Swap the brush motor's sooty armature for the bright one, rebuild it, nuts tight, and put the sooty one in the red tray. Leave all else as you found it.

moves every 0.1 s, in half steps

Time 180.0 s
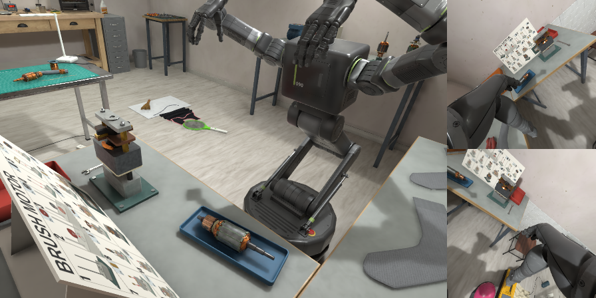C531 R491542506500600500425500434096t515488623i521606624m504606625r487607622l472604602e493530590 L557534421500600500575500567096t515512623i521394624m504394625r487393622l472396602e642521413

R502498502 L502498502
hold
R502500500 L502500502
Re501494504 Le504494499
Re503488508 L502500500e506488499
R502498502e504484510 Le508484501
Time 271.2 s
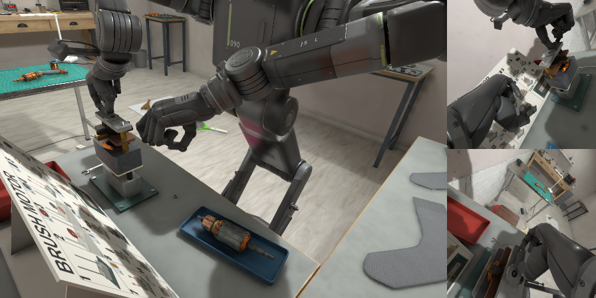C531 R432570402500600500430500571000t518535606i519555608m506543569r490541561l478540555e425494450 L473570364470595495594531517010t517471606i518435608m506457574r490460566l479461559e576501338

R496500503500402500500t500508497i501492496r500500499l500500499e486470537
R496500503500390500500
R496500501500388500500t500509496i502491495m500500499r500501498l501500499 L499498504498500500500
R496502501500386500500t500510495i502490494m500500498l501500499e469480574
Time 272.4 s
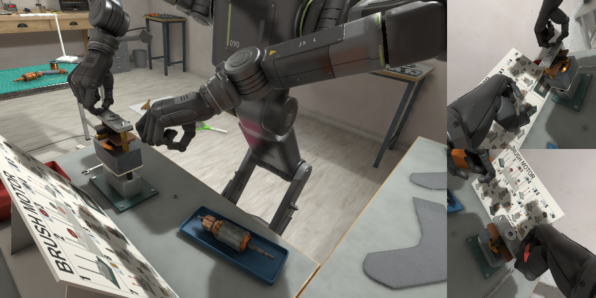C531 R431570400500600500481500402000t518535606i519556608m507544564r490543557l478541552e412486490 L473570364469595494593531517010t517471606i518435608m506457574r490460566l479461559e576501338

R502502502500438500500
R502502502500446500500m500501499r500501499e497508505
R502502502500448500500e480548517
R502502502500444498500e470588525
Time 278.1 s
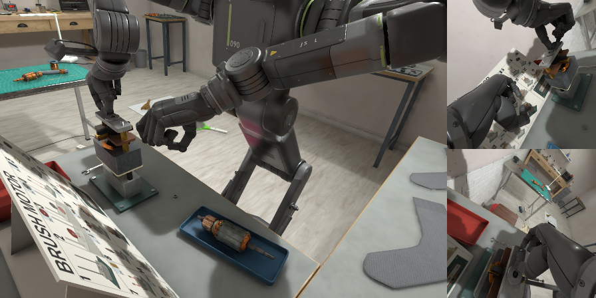C531 R432570401500600500437500577001t518534607i518558608m507543574r490540566l478539560e425493449 L473570363469595494593531517010t517471606i518435608m506457574r490460566l479461559e576501338

Rt500501498i500498498m500500498r500500498l501500499
Rm500500497r500500497l501500497
Rt500504499i500497499m500500497
Rt500503499m500500497r500500497
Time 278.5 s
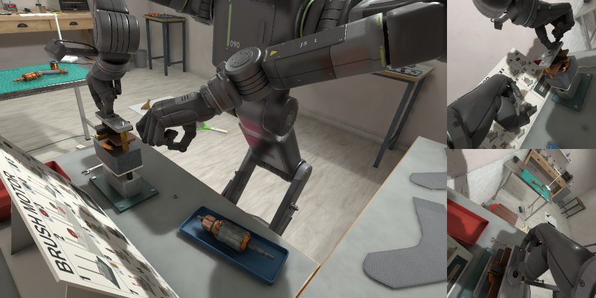C531 R432570401500600500437500577000t518535606i519556606m507544571r490540563l479539557e425493449 L473570363469595494593531517010t517471606i518435608m506457574r490460566l479461559e576501338

Rm500500497r500501498l500501498
R498500502500490500500t500503499i500497500
R498500502500454500500r500501499
R496500503500416500500t501504499e489472530
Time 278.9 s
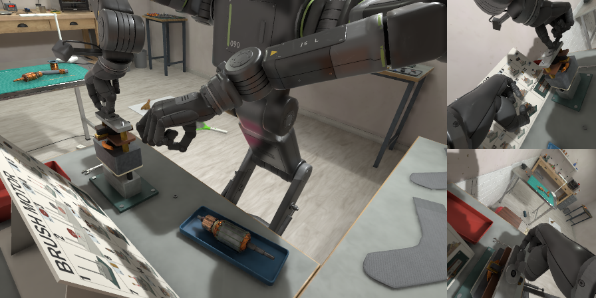C531 R432570401500600500429499570000t517535606i519556607m507544569r490541561l479540555e425492450 L473570363469595494593531517010t517471606i518435608m506457574r490460566l479461559e576501338

R496500503500392500500t501505498i501496498m500500499r499501498l500500499
R496500503500386500500
R496500503500386500500t501506497i501494497m500501498r500501498l500501498e469476572
R496500501500386500500
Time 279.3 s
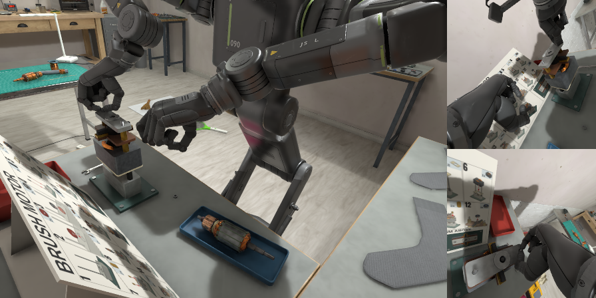C531 R431570401500600500400500494000t518535606i519556607m507544567r490542559l478541554e420487461 L473570364469595494593531517010t517471606i518435608m506457574r490460566l479461559e576501338

R498500500500388500500t501508497i501493497m500500497r500501498l500501498
R498500500500388500500e465500599
R500500500500390500500m500500497r500501498l500500498
R500500500500392500500e469526600
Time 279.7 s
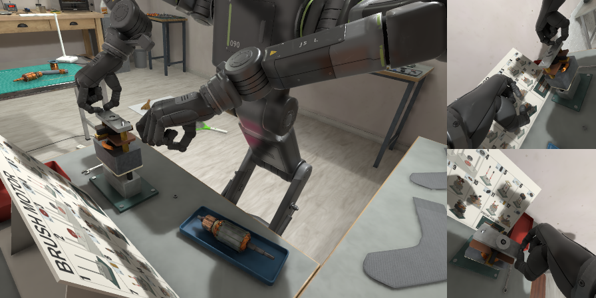C531 R431570401499600501424500435000t518535606i519556608m507544564r490543558l478541552e414486478 L473570364469595494593531517010t517471606i518435608m506457574r490460566l479461559e576501338

R500500500500396498500
R502502500500402498500
R502502502500412500500
R502502502500428500500
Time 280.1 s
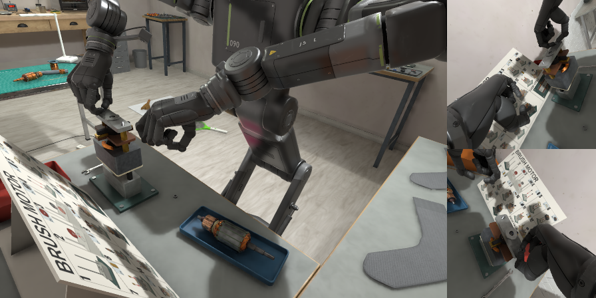C531 R431570400499600501487501401000t518535606i519556608m507544563r490543557l478541551e411489492 L473570364469595494593531517010t517471606i518435608m506457574r490460566l479461559e576501338

R502502502500440498500
R502502500500444498500i502492495r499500499l500501500e492524511
R502502500500440498500e480564517
R502502502500436498500e476594516
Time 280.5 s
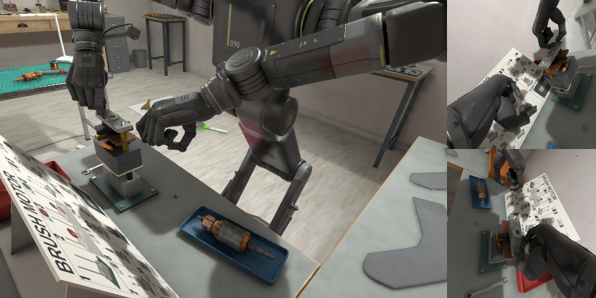C531 R431570400499600500527500404000t518535606i520556608m507544563r490543556l478542551e410493494 L473570364469595494593531517010t517471606i518435608m506457574r490460566l479461559e576501338

R504502501500432498500e481598505
R504502501500424500500e488598486 Le500502500
R504502501500408500500
R505502503502396498500
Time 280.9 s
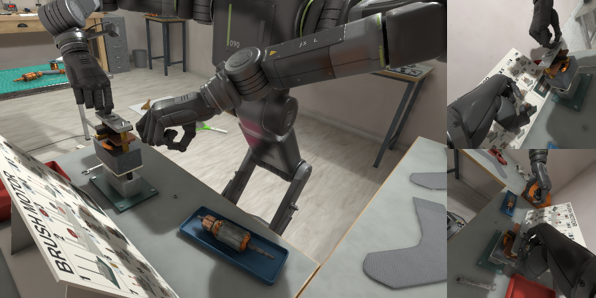C531 R432570400499600499573501432000t518536606i520556607m507544563r489543556l478542551e407511492 L473570364469595494593531517010t517471606i518435608m506457574r490460566l479461559e576501338

R507502503502386498500
R507502505502386498500
R505502505502386498500e524514399
R505502505502406498500
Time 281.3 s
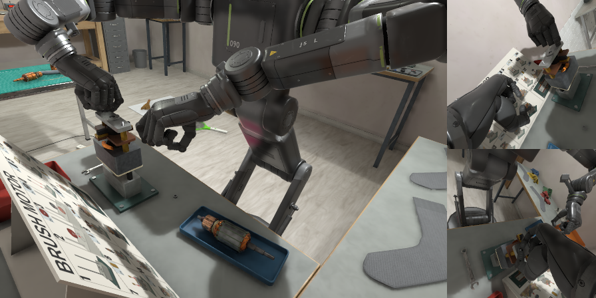C531 R432570400500600499600500500000t518536606i520556607m507544563r489543556l478542551e410516475 L473570363469595494593531517010t517471606i518435608m506457574r490460566l479461559e576501338

R503500506502444500500
hold
hold
hold
R501498506t500504499i500495498
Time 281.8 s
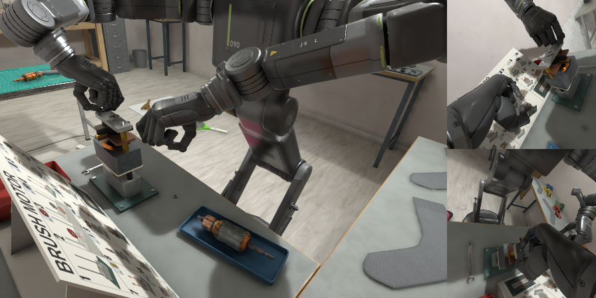C531 R433570400500600499599501516000t518536606i520556607m507544563r489543556l478542551e412516468 L473570364469595494593531517010t517471606i518435608m506457574r490460566l479461559e576501338

R501496506t500501500i500499500
Rt500499500i500501500
R501496504502508498500t500498500i500502500
R500498502500542498500t500497500i500503500
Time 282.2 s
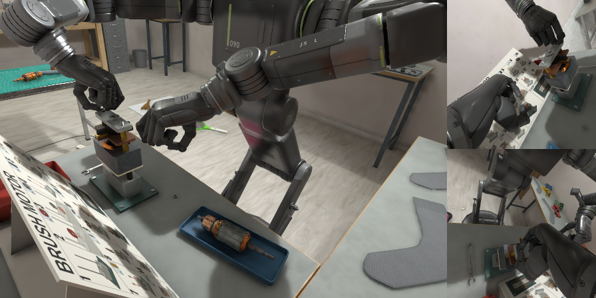C531 R433569400500600500599500512002t517534606i519557608m507544563r489543556l478542551e412516469 L473570364469595494593531517010t517471606i518435608m506457574r490460566l479461559e576501338

R500498500500582500500t501496500i500504500m500500501r500500501e479496572
R496498503500606500500i499505500m500499505r500500503l500500503
R496496503500612500500t500499500m500498507r500500504l501498505e481482598
R498496502498612500500m500499507r500498506l501497506
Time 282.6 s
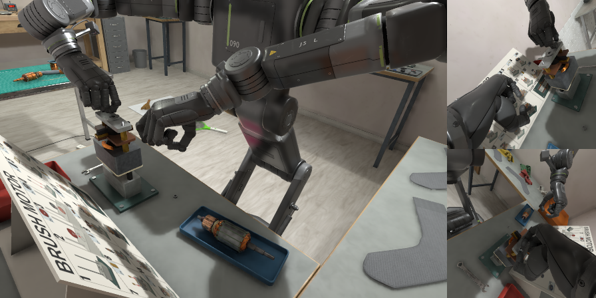C531 R432570400499600501584501446006t518531606i518563608m507543569r490543560l478541555e408515484 L473570364469595494593531517010t517471606i518435608m506457574r490460566l479461559e576501338

R500496500498610500500m499500506r500499504l501498504e493464582
R500496502498596498500i499500500l500500502e500452561
R500496502498584498500t500499500r500500502l500500502
R500496502498578498500
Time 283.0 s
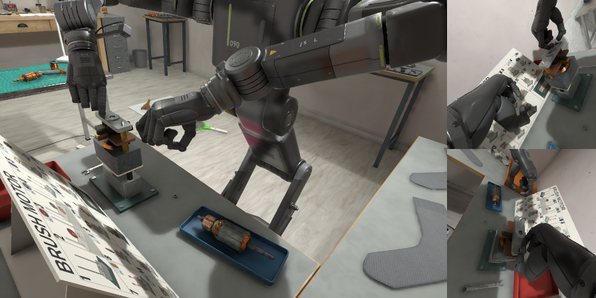C531 R431569400500600500536500407007t517531606i518563608m506543573r490542564l478539558e407507496 L473570364469595494593531517010t517471606i518435608m506457574r490460566l479461559e576501338

R502498502500574500500m500501501
R502498502500574500500r500499501l501500501e501490504
R500498502500574500500e497520496
R499498504500582500500r500499501
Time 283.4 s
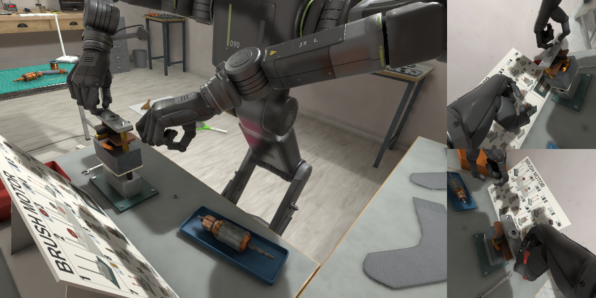C531 R431570401500600501487501401008t517531606i518563608m506544574r490541565l479539560e407505497 L473570364469595494593531517010t517471606i518435608m506457574r490460566l479461559e576501338

R498498502498590500500
R500496502498600500500
R502498502500608500500r500500501
R502496502500612500500
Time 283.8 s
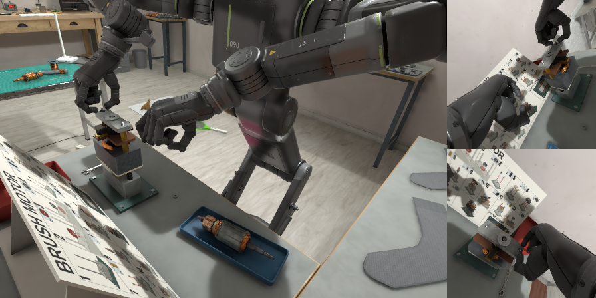C531 R431569401501600500428500431008t517531606i518563608m506544574r490540566l479539560e408507488 L473570364469595494593531517010t517471606i518435608m506457574r490460566l479461559e576501338

R503498504500614502500
R503498504500614502500e527506390
R505500505502614500500e538474393
R505500505502614500500e549438399
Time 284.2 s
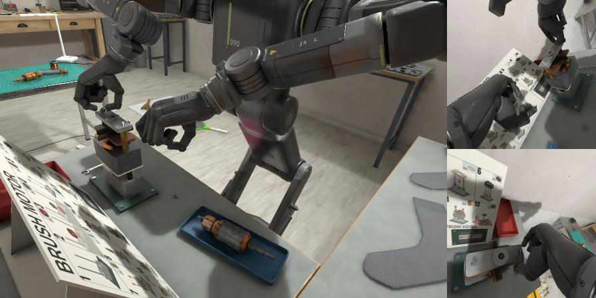C531 R431570401500600499400500499008t517531606i518563608m506544574r490540566l479539560e412507468 L473570363469595494593531517010t517471606i518435608m506457574r490460566l479461559e576501338

R505500505502614500500e558418408
R505496503502614500500e564422417
R504494501502614500500e558442432
R502496502500590500500
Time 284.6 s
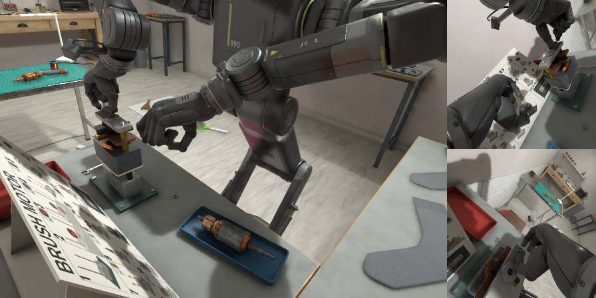C531 R432569401500600500427500568008t517531606i518563608m506544574r490540566l479539560e424493452 L473570363469595494593531517010t517471606i518435608m506457574r490460566l479461559e576501338

R500500502500552500500
R501504504
R501502504
hold
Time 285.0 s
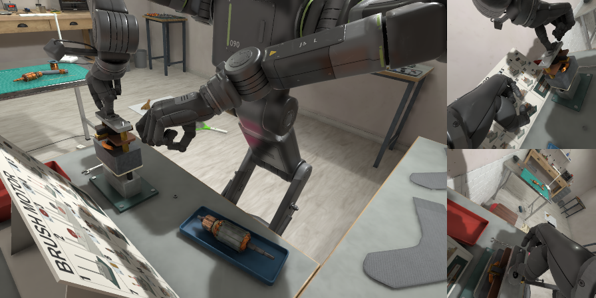C531 R432570402500600500437500578008t517531606i518563608m506544574r490540566l479539560e425493449 L473570364469595494593531517010t517471606i518435608m506457574r490460566l479461559e576501338

hold
hold
Rt500502500i500497500
Rt500505500i501495500
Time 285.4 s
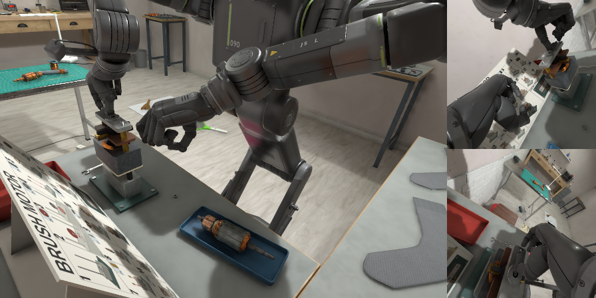C531 R433570401500600500437500577006t517532606i518562608m506544574r490540566l479539560e425493449 L473570363469595494593531517010t517471606i518435608m506457574r490460566l479461559e576501338

hold
Ri501495500
Rt500498500i500499500
Rt500501498i500497498m500500499r500500498l500500499
Rm500500497r500500497l500500497
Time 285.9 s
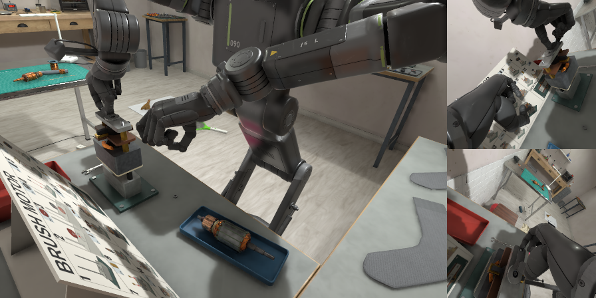C531 R433570401500600500437500577002t517534606i519558608m506544574r490540566l479539560e425493449 L473570363469595494593531517010t517471606i518435608m506457574r490460566l479461559e576501338

Rt501504498i501496498
Rt501504499i501496499m500500497r500500497
Rm500500497r500500497l501501498
Rt500505498i500495498m500500497l501501498
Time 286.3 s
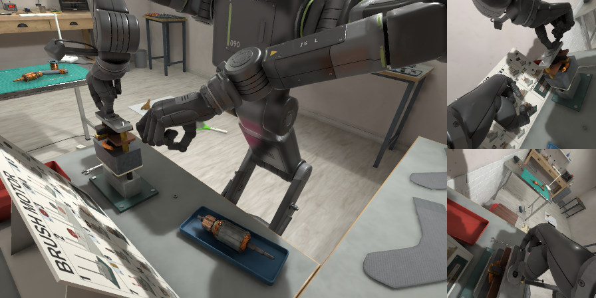C531 R433570401500600500437500577000t518535605i519556607m506544570r490540562l478540556e425493449 L473570364469595494593531517010t517471606i518435608m506457574r490460566l479461559e576501338

Rt500506498m500500497r500500497l501501498
R498500502500494500500t501507497i501494497m500500497l500500498
R498500502500458500500t501508497i501493497m500500497r500501497l500500498
R496500503500418500500m500500497l500500498e489474530
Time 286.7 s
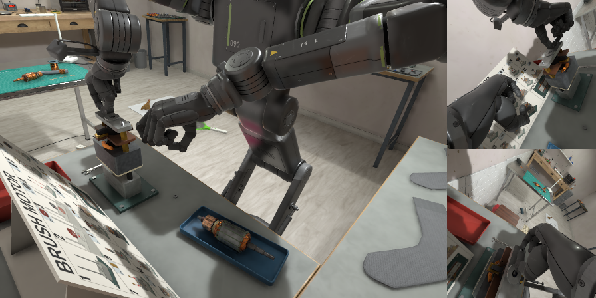C531 R432570401500600500430500571000t518535606i519556607m506544566r490540559l478540554e425493450 L473570363469595494593531517010t517471606i518435608m506457574r490460566l479461559e576501338

R494500503500392500500m500500497r500501498l500501498
R494500503500388500500
R496500503500388500500e472474567
R496500501500386500500m500501499r500501499l500501499
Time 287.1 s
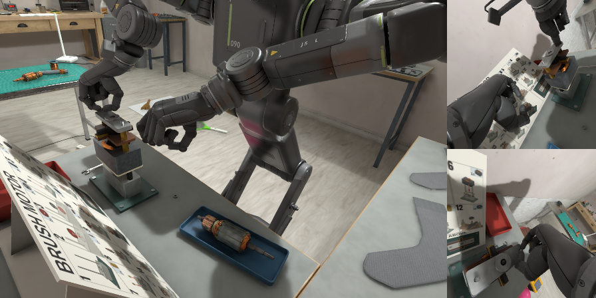C531 R432570401500600500400500506000t518535606i519556608m506544563r490541557l478541552e421487460 L473570364469595494593531517010t517471606i518435608m506457574r490460566l479461559e576501338

R496500501500386500500
R498500500500388500500e465500597
R498500498500388500500
R500502498500390500500e469528598
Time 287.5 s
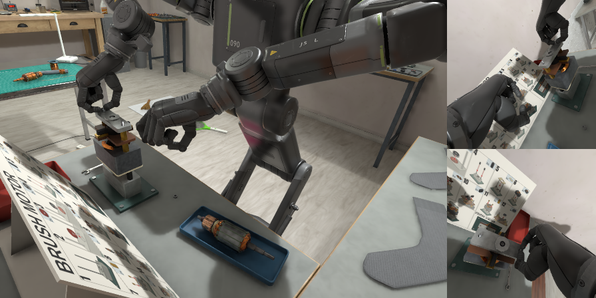C531 R431570401500600501423500436000t518535606i519556608m506545563r490542556l478542551e414486478 L473570364469595494593531517010t517471606i518435608m506457574r490460566l479461559e576501338

R500502500498396498500 L500498502
R502502500500402498500
R502502500500412500500
R502502500500426500500
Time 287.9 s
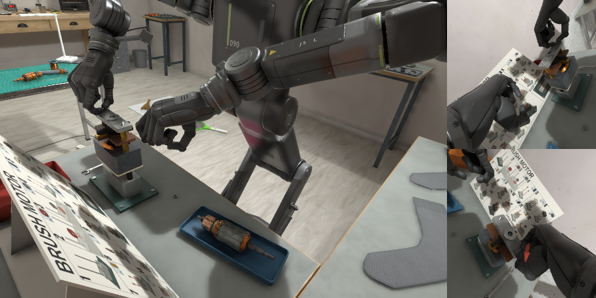C531 R431570400499600501480501402000t518536606i519556608m506545563r490542556l478542551e411489492 L473570364469595494593531517010t517471606i518435608m506457574r490460566l479461559e576501338

R502502500500436498500
R502502500500440498500e493522507
R502502500500440500500e482562515
R504500499500436500500e478592512
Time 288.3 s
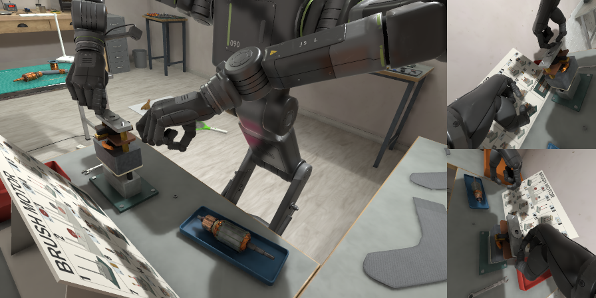C531 R431570400499600500521500402000t518536606i519556608m506545563r490542556l478542551e410493494 L473570364469595494593531517010t517471606i518435608m506457574r490460566l479461559e576501338

R504500499500432498500e481600505
R504502501500424498500e488600486 Le500500500
R504502501502408498500i501492495r500501499
R504502501502396498500
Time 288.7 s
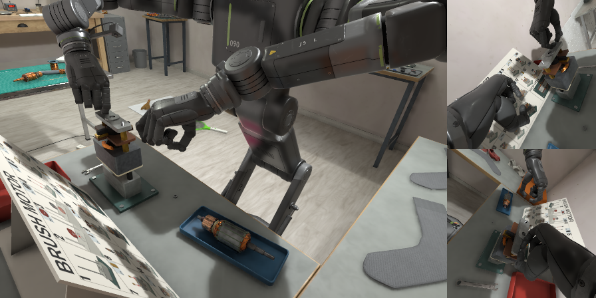C531 R431570400499600500567500425000t518536606i518556608m506545563r490542556l478542551e407511492 L473570364469595494593531517010t517471606i518435608m506457574r490460566l479461559e576501338

R507502503502388498500
R507502503502386498500
R507502505502386500500e524512397
R505502505502404500500
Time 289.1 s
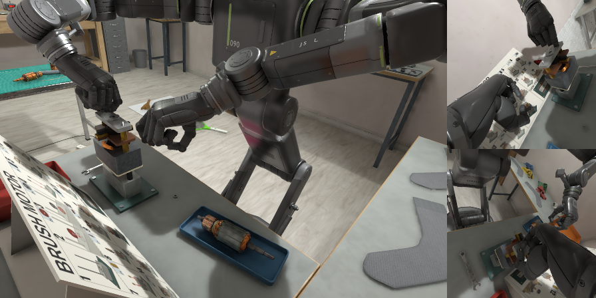C531 R432570400500600499598500482000t518536606i518556608m506545563r490543556l478542551e410516474 L473570364469595494593531517010t517471606i518435608m506457574r490460566l479461559e576501338

R505500505502444500500
hold
hold
hold
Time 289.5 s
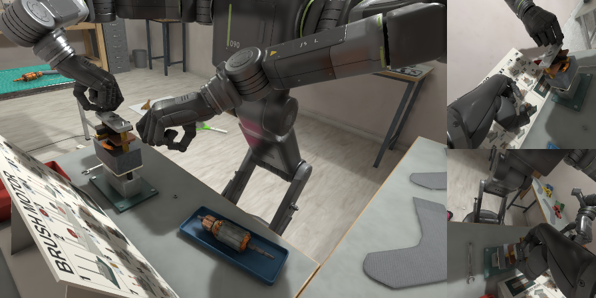C531 R432570400500600499599501516000t518536606i518556608m506545563r490543556l478542551e412516468 L473570364469595494593531517010t517471606i518435608m506457574r490460566l479461559e576501338

R503498506t500505498i501493497
R503496504t500502499i500497499
Rt500499500i500501500
R501496504500508498500t500499500i500502500
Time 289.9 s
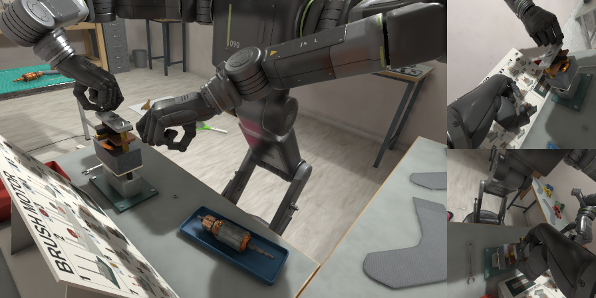C531 R433569400500600500599500516000t517535606i519556608m506545563r490543556l478542551e412516468 L473570364469595494593531517010t517471606i518435608m506457574r490460566l479461559e576501338

R501498504500542498500t500498500i499503500
R498498502500582500500t500497500i499503500e479496570
R496498503500606500500t500495501i499504500
R496496503500612500500t500497500i499504500m500499502r500499501l500499501e481482598
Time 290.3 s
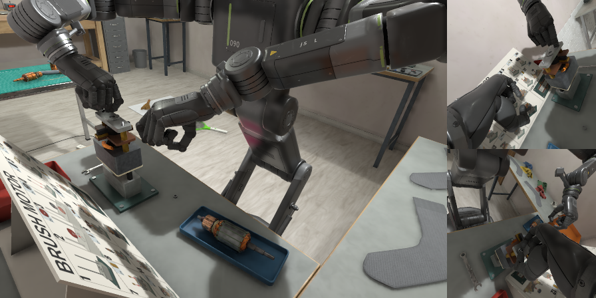C531 R432569400499600500596501472006t517532606i518560608m506545563r490543556l478542551e409516480 L473570364469595494593531517010t517471606i518435608m506457574r490460566l479461559e576501338

R498498502498610498500t501500500i500503500m500499506r500499502l500500503
R500496500498608500500t500501500m500498507r500498506l500499504e494466576
R500496500498598498500m500499507r500499504e499452559 Le498500500
R500496502498584498500m500500505l501497504
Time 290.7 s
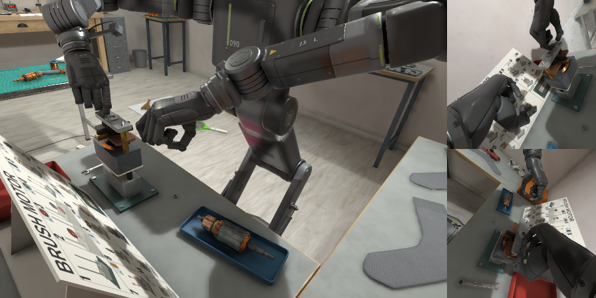C531 R431569400499600500560501420007t518531606i518563608m506543569r490541560l478541554e407510494 L473570364469595494593531517010t517471606i518435608m506457574r490460566l479461559e576501338

R500498502500578498500r500500502l501498503
R500496502500574500500m500501502l501499503
R501498504500574500500m500500502r500500502e501490506
R501498504500574500500r500500502l500500502
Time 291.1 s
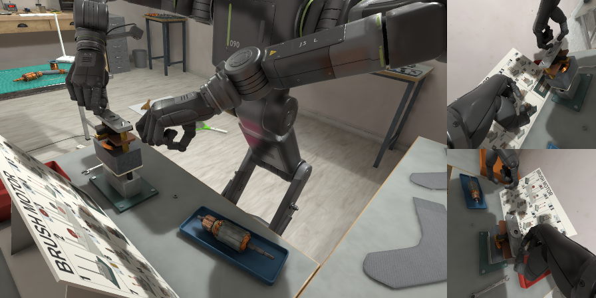C531 R431569400500600500507500400007t517531606i518563608m506544573r490541563l479539558e408503498 L473570364469595494593531517010t517471606i518435608m506457574r490460566l479461559e576501338

R500498502500582500500m500500501r500500502
R500496502498590500500r500500502
R500496502498600500500r500500502
R500496502500608500500e507498418
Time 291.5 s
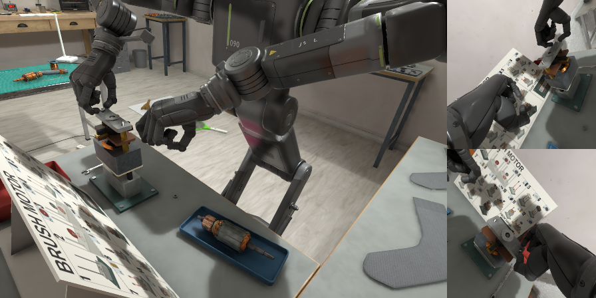C531 R431569401500600500458500409007t517531606i518563608m506543574r490541565l478539559e407505492 L473570364469595494593531517010t517471606i518435608m506457574r490460566l479461559e576501338

R502498502500612500500r500499501
R503498504500614502500e521496391
R503500506502616502500
R505498505502616500500e538484393
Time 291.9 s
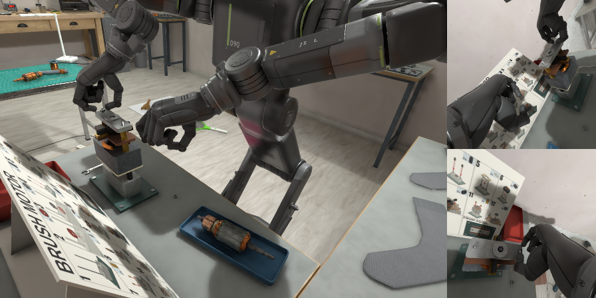C531 R431569401500600499408500462007t517531606i518563608m506543574r490540566l478539560e411505473 L473570364469595494593531517010t517471606i518435608m506457574r490460566l479461559e576501338

R507500505502616500500e548458397
R505498503502614500500e560428405
R505498503502612500500e562430419
R504496501502614500500e554456433
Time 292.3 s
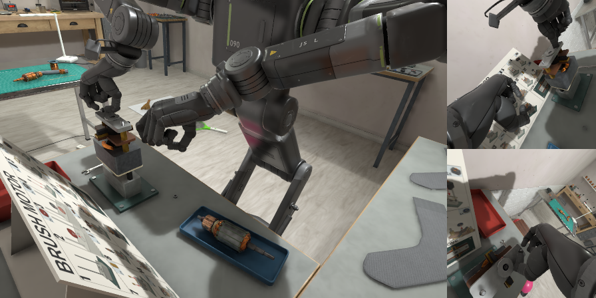C531 R432570402500600500411500545007t517531606i518563608m506543574r490540566l478539560e421494455 L473570364469595494593531517010t517471606i518435608m506457574r490460566l479461559e576501338

R504498501500592500500
R502500502500550500500
R499504504
hold
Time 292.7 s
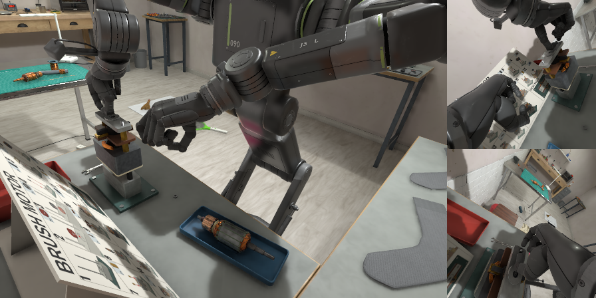C531 R432570401500600500437500578007t517531606i518563608m506543574r490540566l478539560e425494449 L473570363469595494593531517010t517471606i518435608m506457574r490460566l479461559e576501338

hold
hold
hold
Rt500503500i500497500
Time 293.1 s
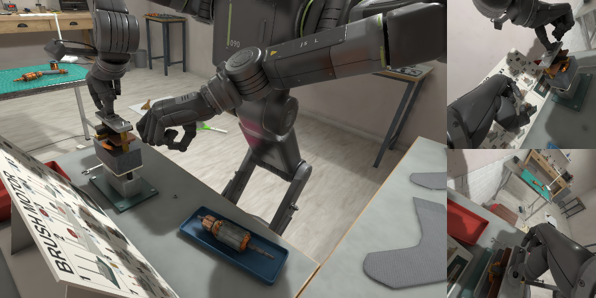C531 R432570401500600500437500577007t517531606i518563608m506543574r490540566l478539560e425494449 L473570364469595494593531517010t517471606i518435608m506457574r490460566l479461559e576501338

Rt500505500i500495500
R501498504i500495500
Rt501500500i500495500
Rt500499499i500498499
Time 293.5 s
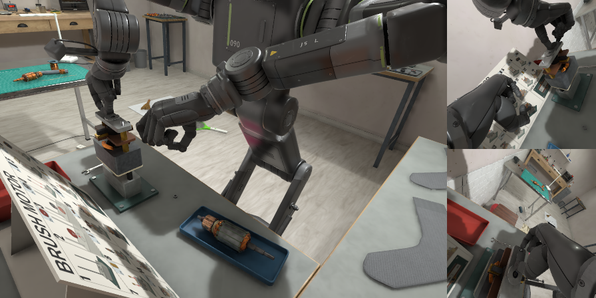C531 R432570401500600500437500577002t518533607i518558608m506543574r490540566l478539560e425494449 L473570364469595494593531517010t517471606i518435608m506457574r490460566l479461559e576501338

Rt501502498i501497498m500500498r500501498l501500499
Rt500503498i501498498m500500497r500500497l501500497
Rt500505498i501496498m500500497
Rt500505498i500496498m500500497r500500497
Rt500505498i500495498m500500497r500500497l500500498
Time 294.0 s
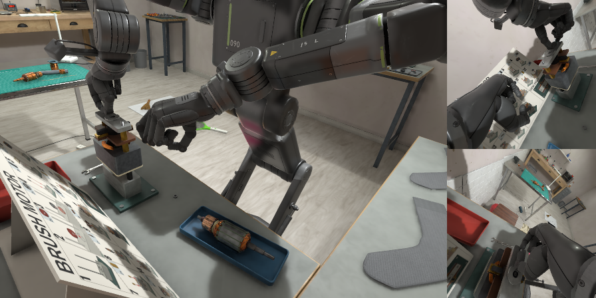C531 R432570401500600500437500577000t518535605i519556607m506543571r490540563l479539557e425494449 L473570363469595494593531517010t517471606i518435608m506457574r490460566l479461559e576501338

Rt501506498i501495498m500500497l500500498
Rt501507497i501494497m500500497r500500497l501501498
R501500504500494500500t501508497i501493497m500500497l501501498
R498500502500458500500m500500497r500500497l500501498
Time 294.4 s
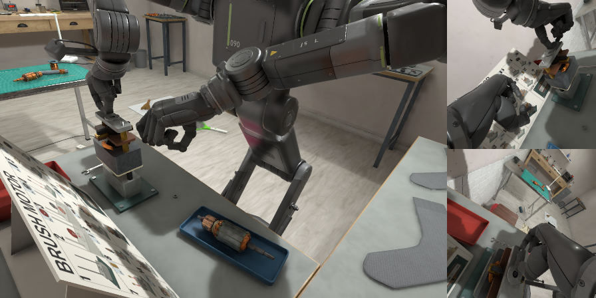C531 R432570401500600500436500577000t518535606i519556607m506544567r491540560l479540554e425494449 L473570364469595494593531517010t517471606i518435608m506457574r490460566l479461559e576501338

R496500503500418500500t500506497i501494497m500500497r499501498l500500498e490474528
R496500503500394500500t500507497l500501498
R496500503500386500500i501493497m500501498r499501499
R496500503500388500500r500501499l500501499e469478570
